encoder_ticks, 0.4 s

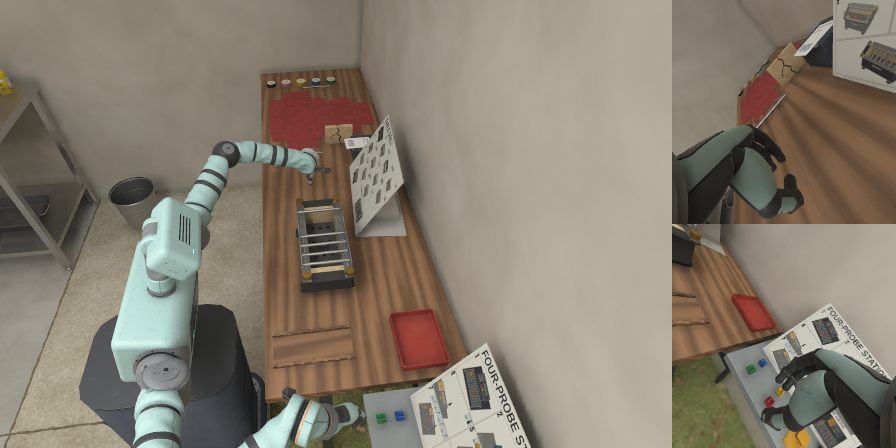R joints 90 108 -62 115 121 -71 37, 489 -356 1049, 0 0 -100, 96 28 0, 33, tips 13 17 105, 20 62 105, 5 62 106. L joints 112 94 -122 77 101 -85 124, 495 643 922, 0 1 -100, 0 -100 -1, 10, tips 14 -23 90, 15 -56 92, 5 -36 62. Torso joints 174. Base. Camera 430 -682 2026, 9 69 -72, 99 -13 0
3070,3275,1340,3359,3421,1244,2469,33,13,17,105,20,62,105,5,62,106,3328,3116,657,2923,3195,1083,3456,10,14,-23,90,15,-56,92,5,-36,62,174,0,0,2048

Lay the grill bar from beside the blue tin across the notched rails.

3071,3274,1341,3360,3420,1243,2472,32,13,17,104,20,62,105,5,61,105,3326,3115,657,2922,3195,1085,3454,10,14,-23,90,14,-56,91,6,-36,62,174,0,53,2048
